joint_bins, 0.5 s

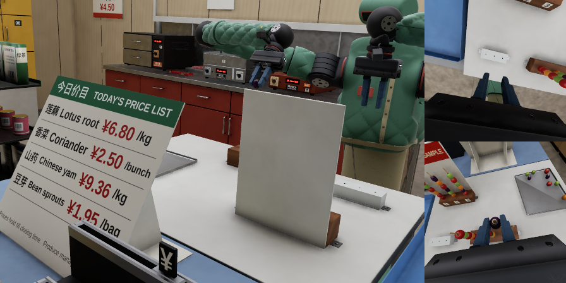R joints 126 67 -110 134 65 -76 -105, 681 -312 297, 71 -7 -70, -11 -99 0, 22. L joints 107 33 -90 101 -74 96 -121, 745 58 289, 0 0 -100, -16 -99 0, 28. Torso joints 611. Base. Camera 1923 207 476, -84 -46 -28, -49 87 5

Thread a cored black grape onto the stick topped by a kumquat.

126 115 131 140 127 123 148 47 128 128 128 128 128 128 128 64 127 128 128 128
